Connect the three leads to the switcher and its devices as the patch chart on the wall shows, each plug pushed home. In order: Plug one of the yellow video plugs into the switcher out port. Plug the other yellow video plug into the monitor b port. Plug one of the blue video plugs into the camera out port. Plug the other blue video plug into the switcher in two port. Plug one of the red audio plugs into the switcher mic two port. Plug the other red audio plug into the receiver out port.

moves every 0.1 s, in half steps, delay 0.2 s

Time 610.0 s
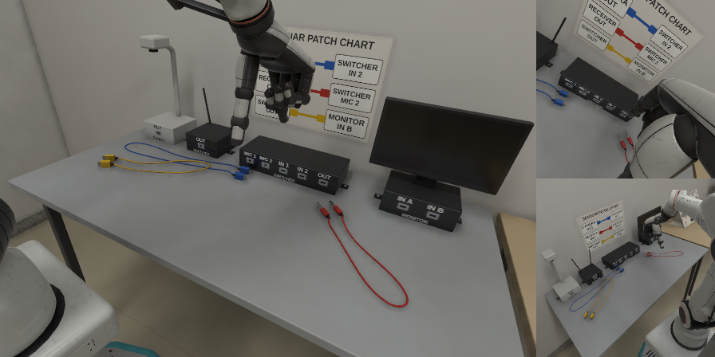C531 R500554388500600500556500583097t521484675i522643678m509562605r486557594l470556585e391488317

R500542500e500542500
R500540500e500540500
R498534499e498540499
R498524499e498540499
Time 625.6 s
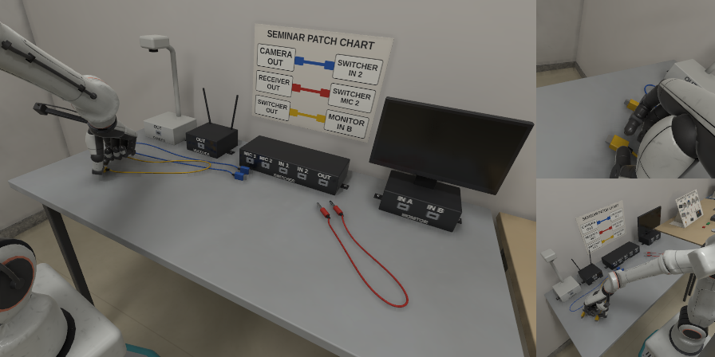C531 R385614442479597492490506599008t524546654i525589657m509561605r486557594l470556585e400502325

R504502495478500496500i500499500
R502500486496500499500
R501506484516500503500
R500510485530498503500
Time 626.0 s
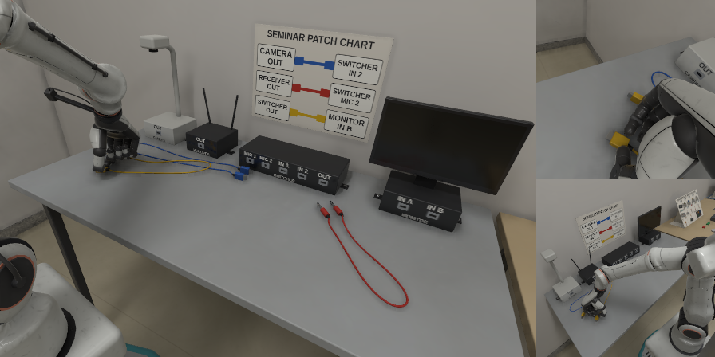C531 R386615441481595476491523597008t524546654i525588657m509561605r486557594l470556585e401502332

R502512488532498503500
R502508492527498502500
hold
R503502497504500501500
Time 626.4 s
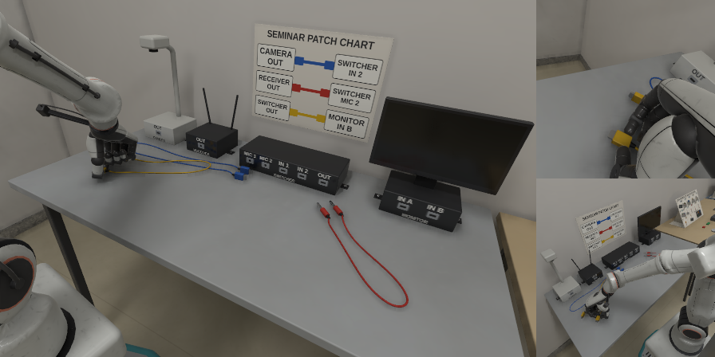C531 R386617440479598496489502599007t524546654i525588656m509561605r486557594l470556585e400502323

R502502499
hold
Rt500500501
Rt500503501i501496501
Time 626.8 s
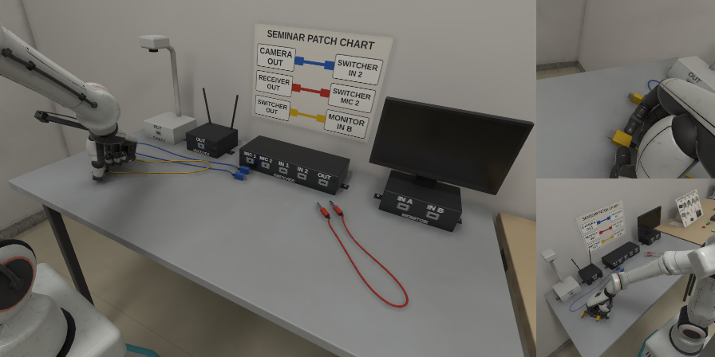C531 R386617440479598498489500599007t525546654i525587657m509561605r486557594l470556585e400502322

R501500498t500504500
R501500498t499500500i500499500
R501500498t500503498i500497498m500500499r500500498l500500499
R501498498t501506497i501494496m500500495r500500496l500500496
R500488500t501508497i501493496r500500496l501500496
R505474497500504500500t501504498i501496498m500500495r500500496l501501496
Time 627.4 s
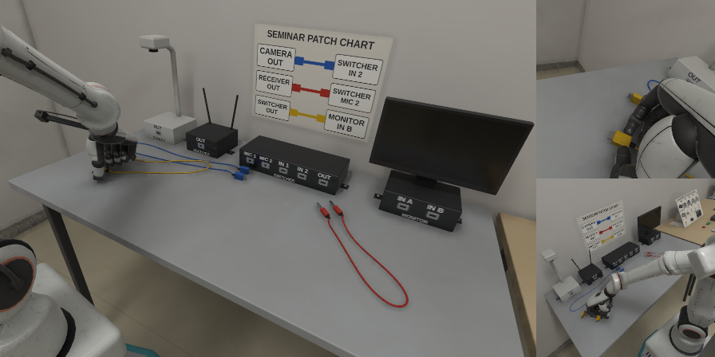C531 R386617440479598498489500599005t524547654i525586657m509562604r486557593l470556584e400502322

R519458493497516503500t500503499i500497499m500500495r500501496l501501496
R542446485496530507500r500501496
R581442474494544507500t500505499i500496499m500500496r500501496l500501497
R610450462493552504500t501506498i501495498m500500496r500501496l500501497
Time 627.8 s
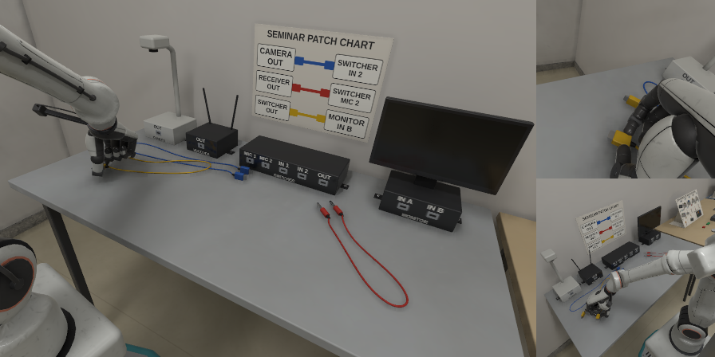C531 R389611439477597498497501600005t524547654i525585656m509562597r486557587l470557578e399502315

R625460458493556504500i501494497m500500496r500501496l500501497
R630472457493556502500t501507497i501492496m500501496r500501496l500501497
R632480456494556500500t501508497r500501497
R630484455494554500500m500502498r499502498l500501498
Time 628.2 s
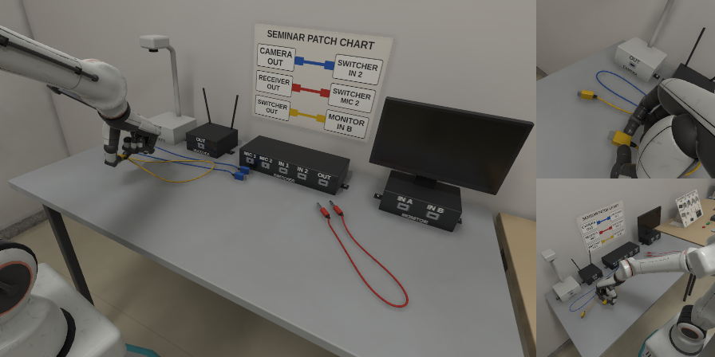C531 R411601432472596505535506594004t524548654i525585656m509562592r486558582l469558575e394504302

R632488456492554500500
R630492457490554499500m500501499r499502499
R629494459490552497500
R633496458490552497500
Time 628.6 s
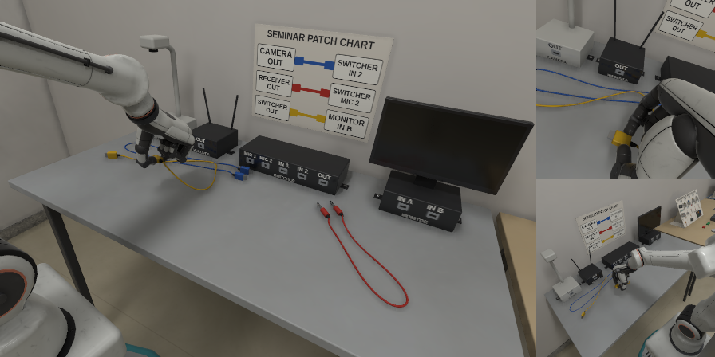C531 R439598423472595513569510572005t524548654i525585656m509564589r485560580l469559572e389504302

R633500458492552498500
R631502460492550498500
R628504461490550497500
R630506464491550495500
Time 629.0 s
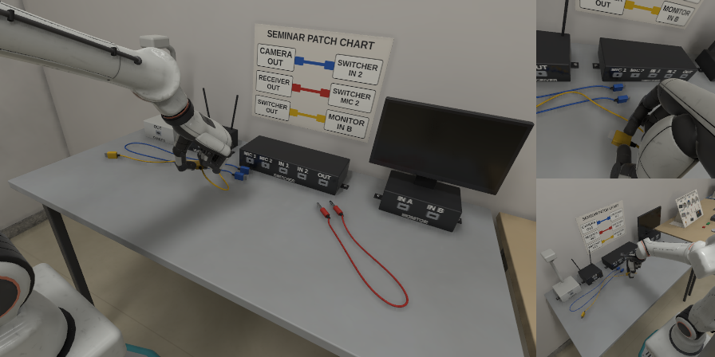C531 R468597415476595518590515540005t524548654i525585656m509564589r485561579l469559572e392503311

R629510465493548496500
R629512467493548494500
R629516467492548491500
R629520474493550488500
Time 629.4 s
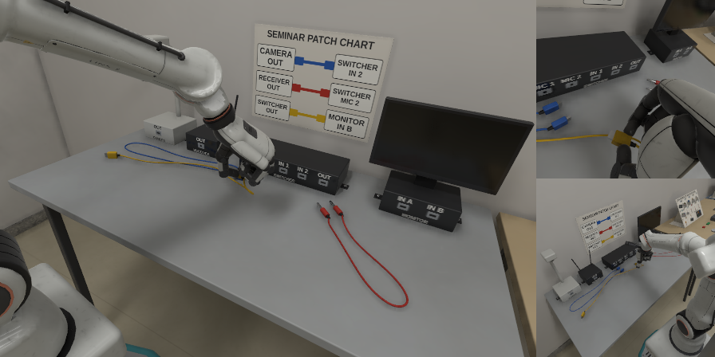C531 R496598408483596521599516505005t524548654i525585656m509564589r485561579l469559572e403502323

R625528481494552484500
R611534491495550482500
R574534503495538482500
R541528510497526482500
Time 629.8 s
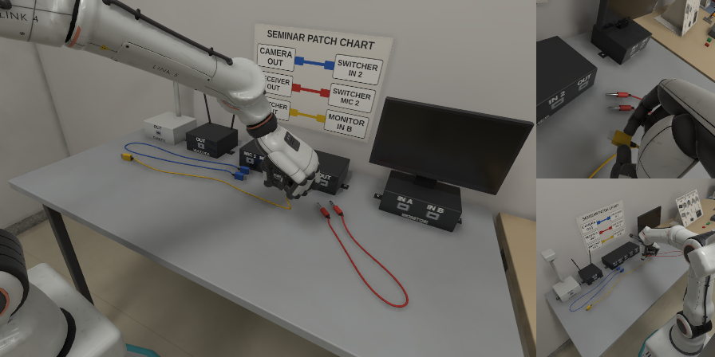C531 R524604403498598522594509468005t524548654i525585656m509564589r485561579l469559572e418505335

R514514508
R504504501500504494500i501493497
Rt501505498i501495498
Rt501503499i501497499
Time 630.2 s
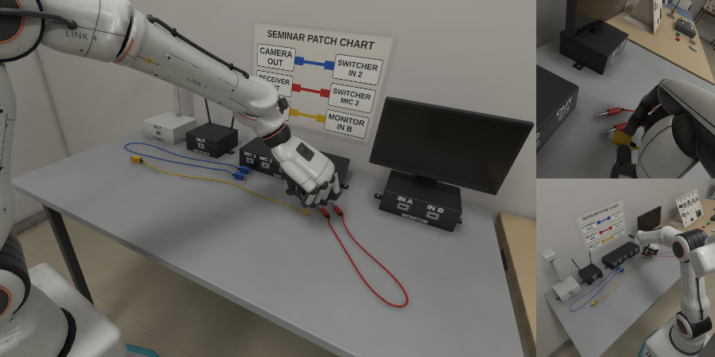C531 R532608404509598520588501453005t524548654i525585656m509564589r485561579l469559572e423507340

hold
Ri500497499m500500501l501500501
R498498499498500499500r500500501
R496498499
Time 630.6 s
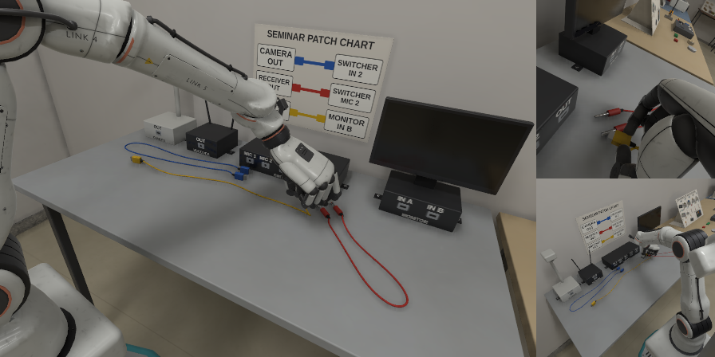C531 R532608404510598520588500453006t525548654i525586656m509564589r485561579l469559572e422507340

R498498499500500500500
hold
hold
R520508539503504497500
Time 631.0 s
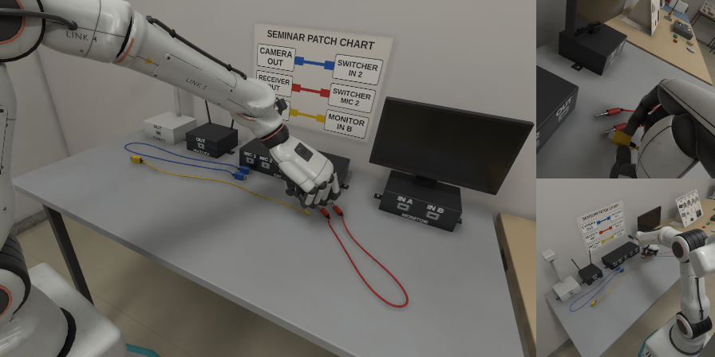C531 R532608404510598519588500453006t525548654i525586657m509564590r485561581l469559573e422507340

R542514577506510493500
R542516577504508495500t501504498i501495498
R533508558503502497500t501505498r500501499
R519500533t500506497i501494497m500500499l500500499
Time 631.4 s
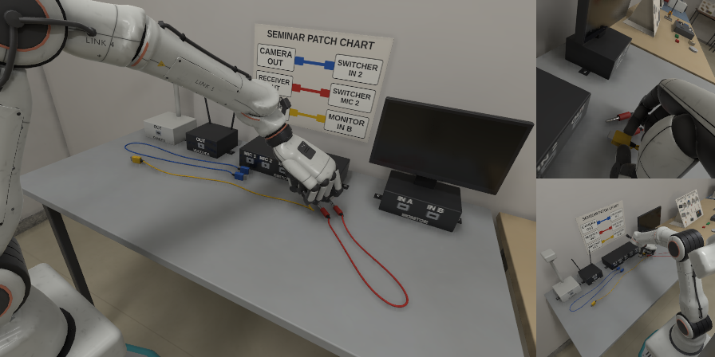C531 R538610415513597521586499449006t525548654i525586657m509564590r485561581l469559573e430512349

R509498519t500507498i501493497
R505496512t501508497
R504498507t501505499i501495498r500500499
R503500505t501503499i501497499
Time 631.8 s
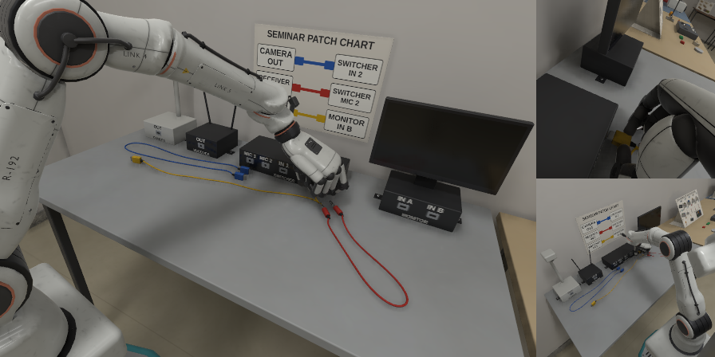C531 R542611422514597522586499449005t525548654i525585656m509564589r486561580l468560572e433514353

Ri501496498
Rt502505498i501495498
Rt502506498i501494498
Rt502509497i501492497m500500501r500500501l501500501
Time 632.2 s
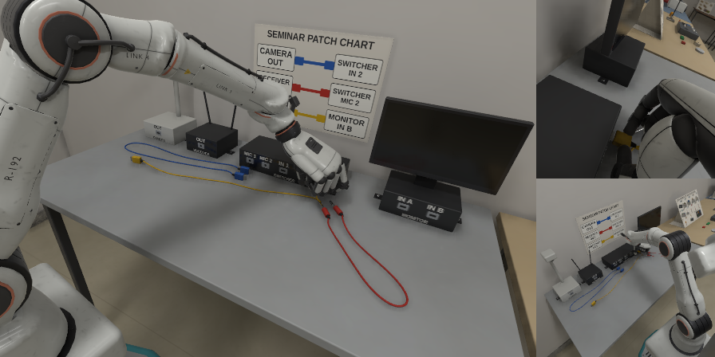C531 R542611422514597522586499449006t524548654i526585656m509564589r486561579l468559572e433515353

R501496502t503515494i502486493
R501496504t503519491i503482490
R500496508t504519491
R501498511m500500499r500500499
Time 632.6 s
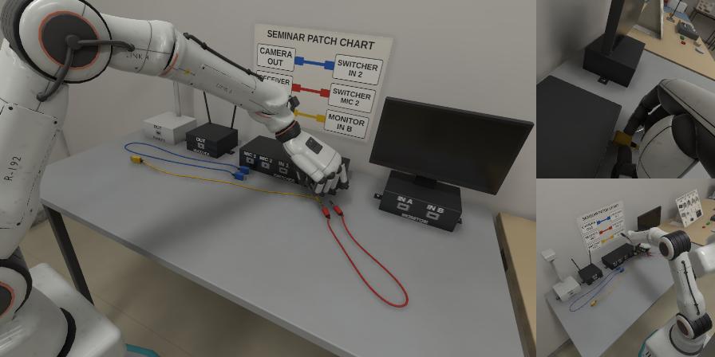C531 R542611422514597522586499449004t523549654i525585656m509564590r486561580l469559573e433515353

R502498513
R502498515l500500499
R503498518
R503500518
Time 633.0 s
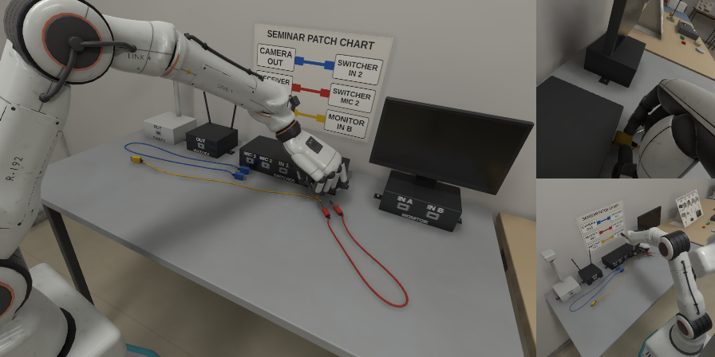C531 R543611423514597522586499449004t523549653i525585656m509564589r486561580l469559573e434515354

R500498515
R500498515
hold
hold
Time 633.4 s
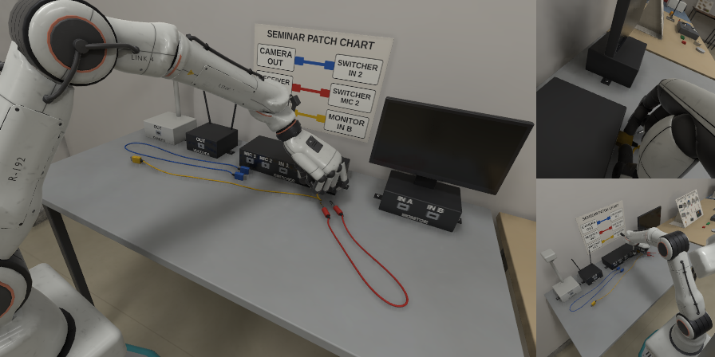C531 R543611425514596522586499448004t523550653i525585655m509564589r486561579l468559572e434516355

R499496504t504514494i503485493l501500500
R498496493t503511496i502487495
R498498493t502510496i502489496
R497498497t502509497i502491497
Rt501507497i501492497
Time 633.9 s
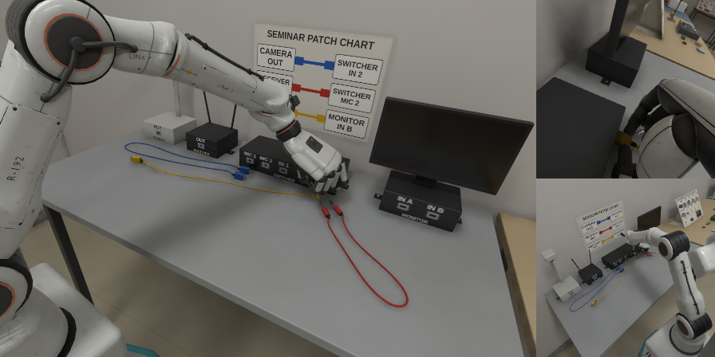C531 R543611424514596522586499449004t524549654i525585656m509564589r486561579l469559572e434515354

hold
Rt501505498i501494498
R499498498t500502499i501498499
Rt500499500i501500500
Ri500501500
Rt500498500i500502500
Rt500498500i499502500
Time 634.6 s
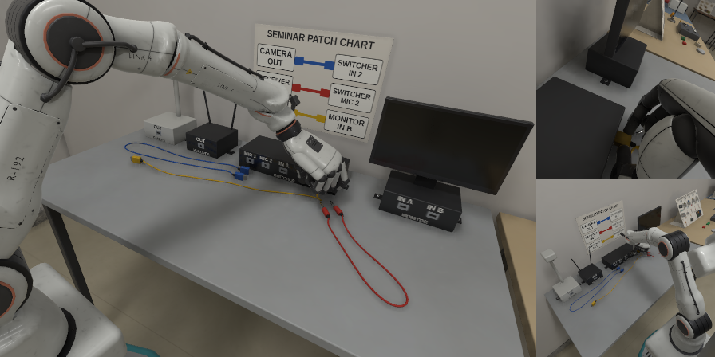C531 R543611424514597522586499449008t524546654i526588657m509564589r486561579l469559572e434515354

Rt500496500i499504500
Rm500500501r500500501l500500501
Rm500499507r500497504l500499502
Rm500497510r500497509l501497507
Rt500499500m500498511r500499506l501498505
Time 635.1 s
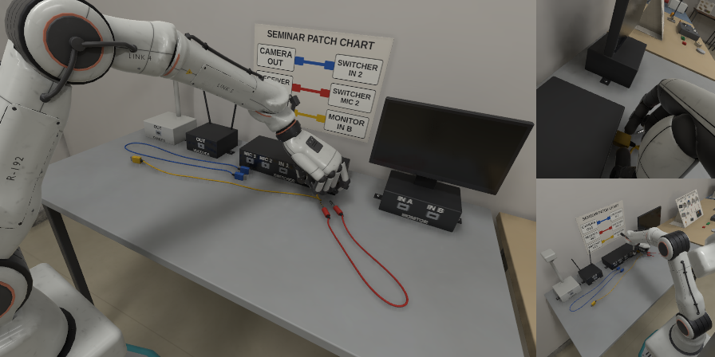C531 R543611424514597522586499449013t524543654i525591657m509563591r486560581l468559573e434515354

R500496500m499500508r500499504l501498507
R500492500m499501506r500500503l501499506
R499480498
R495464496500498500500m500500502r500500503
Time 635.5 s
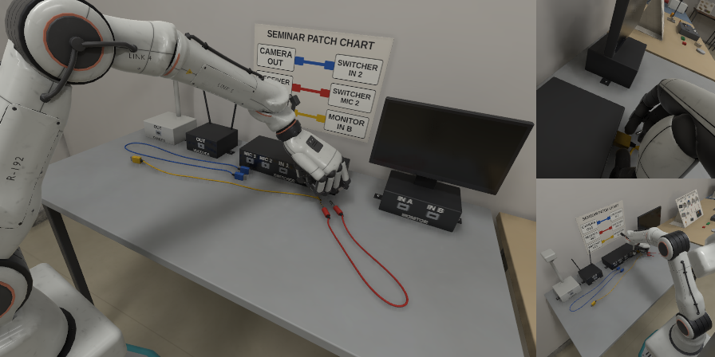C531 R543611424514597522586499449013t524542654i525592657m509562603r486558588l469556582e434515354

R478446491502488501500r500500503l500500501
R455434484504478501500
R422430489504468501500r500499502
R394438504503460503500l501500501
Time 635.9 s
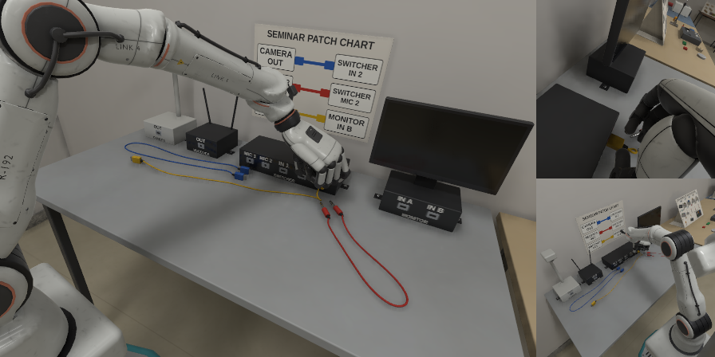C531 R538601422512596524590500457013t524542654i525592657m509562605r486558592l469556584e427510347

R380454516501458502500
R374466523501458502500
R374476529501460502500
R374484531501460502500
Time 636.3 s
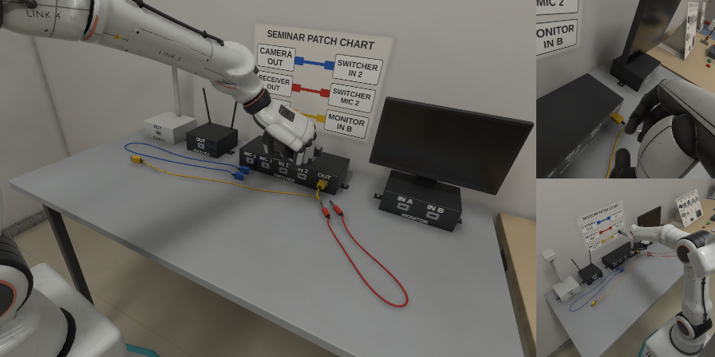C531 R513590425504596528599500486013t524542654i525592657m509562605r486557593l470556585e411503333

R371490535501460502500
R370494536501458502500
R374500538499458502500
R376504538499458502500
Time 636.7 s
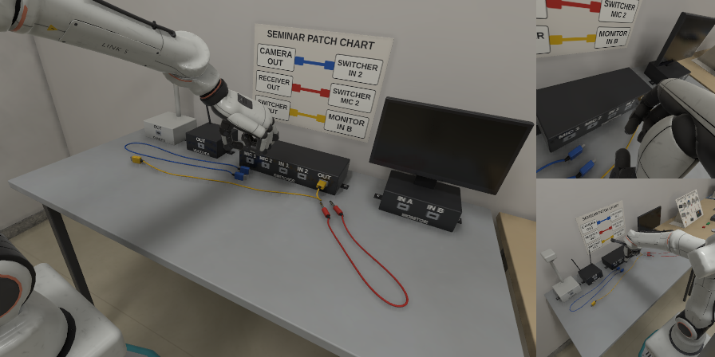C531 R485587433497596528599499515013t524542654i525592657m509562605r486557593l470556585e400502321

R371508541499456502500
R371512541499456502500
R375518540499456502500
R377522541499456502500
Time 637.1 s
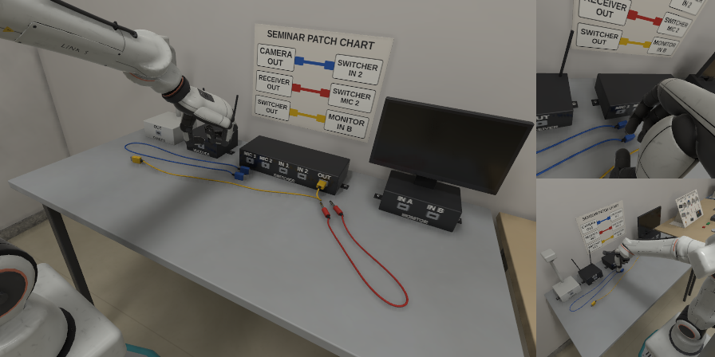C531 R457589441490596524589498545013t524542654i525592657m509562605r486557593l470556585e397502314

R377530541499456502500
R377534541498456501500
R378544539498456501500
R382550538496456501500
